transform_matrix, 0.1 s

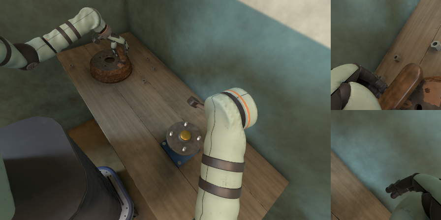R 540 -200 224, 0 0 -100, 100 0 0, 81, tips 13 -10 103, 18 89 104, 3 90 105. L 531 409 93, 0 0 -100, -94 33 0, 21, tips 15 -23 103, 16 -57 105, 3 -56 105. Base. Camera 234 -257 632, 41 40 -82, 78 -61 10
right matrix: -0.001 1.000 -0.002 0.540 1.000 0.001 -0.004 -0.200 -0.004 -0.002 -1.000 0.224; gripper: 0.081; thumb: 0.013 -0.010 0.103; index: 0.018 0.089 0.104; middle: 0.003 0.090 0.105
left matrix: -0.328 -0.945 -0.002 0.531 -0.945 0.328 0.000 0.409 0.001 0.002 -1.000 0.093; gripper: 0.021; thumb: 0.015 -0.023 0.103; index: 0.016 -0.057 0.105; middle: 0.003 -0.056 0.105
base: 0.000 0.000 0.000

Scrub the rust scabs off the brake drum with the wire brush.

right matrix: -0.001 1.000 -0.001 0.539 1.000 0.001 -0.002 -0.201 -0.002 -0.001 -1.000 0.224
left matrix: -0.328 -0.945 -0.003 0.521 -0.945 0.328 -0.003 0.378 0.003 0.002 -1.000 0.092; gripper: 0.005; thumb: 0.017 -0.059 0.084; index: 0.016 -0.030 0.093; middle: 0.004 -0.044 0.100
